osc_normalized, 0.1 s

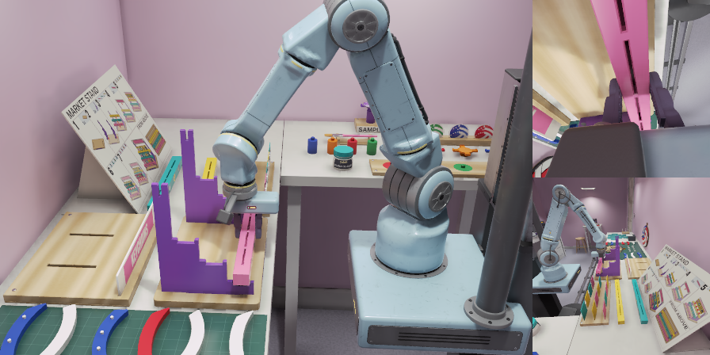R 423 65 892, -1 0 -100, -100 -1 1, 30. Base. Camera 308 1057 1498, 6 -90 -44, -100 -6 0

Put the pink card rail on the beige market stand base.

[0.006, -0.003, -0.012, 0.000, 0.000, 0.000, 1.00, 0.000, 0.000, 0.000]
